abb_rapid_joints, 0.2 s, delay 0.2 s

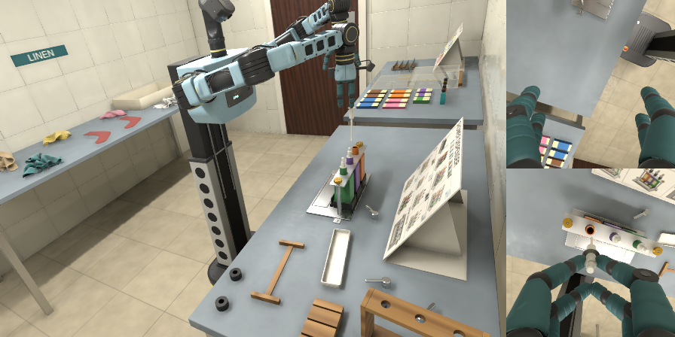R joints 105 2 -93 58 -76 96 -52, 530 17 327, -1 -1 -100, 30 -95 1, 7, tips 18 -11 131, 19 12 131, -19 6 128, -19 -6 128. L joints 121 61 -97 102 -71 107 -116, 438 289 401, 0 0 -100, -93 -36 0, 112, tips 19 66 131, 19 -67 131, -19 -66 131, -19 66 131. Torso joints 759. Base. Camera 837 -1043 686, -51 73 -46, 86 49 -17
T_ROB_R: MoveAbsJ [104.5,2.1,-93.4,57.8,-76.1,95.9,-51.7], vmax, fine, tool0;
T_ROB_R: g_MoveTo 7.5;
T_ROB_R: Set_thumb [18.2,-11.4,131.2];
T_ROB_R: Set_index [18.6,12.3,130.5];
T_ROB_R: Set_middle [-18.6,5.7,128.2];
T_ROB_R: Set_ring [-18.6,-6.0,128.2];
T_ROB_L: MoveAbsJ [121.4,61.3,-96.8,102.4,-70.9,106.9,-116.0], vmax, fine, tool0;
T_ROB_L: g_MoveTo 111.7;
T_ROB_L: Set_thumb [18.6,66.2,131.1];
T_ROB_L: Set_index [18.6,-66.6,130.6];
T_ROB_L: Set_middle [-18.6,-65.9,130.7];
T_ROB_L: Set_ring [-18.6,65.8,131.0];
Set_torso [759.2];
Set_base [0.0,0.0,0.0];

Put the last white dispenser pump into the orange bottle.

T_ROB_R: MoveAbsJ [104.0,1.0,-93.6,56.8,-76.6,94.9,-51.7], vmax, fine, tool0;
T_ROB_R: g_MoveTo 0.0;
T_ROB_R: Set_thumb [18.3,-1.6,127.5];
T_ROB_R: Set_index [19.6,-2.7,123.5];
T_ROB_R: Set_middle [-18.6,-3.2,123.6];
T_ROB_R: Set_ring [-18.6,2.9,123.5];
T_ROB_L: MoveAbsJ [121.4,61.4,-96.8,102.4,-70.9,106.8,-116.1], vmax, fine, tool0;
T_ROB_L: g_MoveTo 111.4;
T_ROB_L: Set_thumb [18.6,66.2,130.7];
T_ROB_L: Set_index [18.6,-66.5,130.6];
T_ROB_L: Set_middle [-18.6,-65.8,130.8];
T_ROB_L: Set_ring [-18.6,65.1,131.3];
